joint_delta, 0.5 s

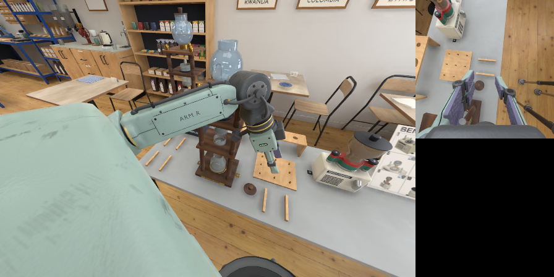R joints -111 105 61 128 -132 -76 34, 539 126 284, 32 -36 -88, -84 -54 -9, 43. Torso joints 618. Base. Head 48 42. Camera 212 62 614, 50 55 -67, 74 -67 0

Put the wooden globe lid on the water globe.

R463500703622677758248500 B500500500 E499500
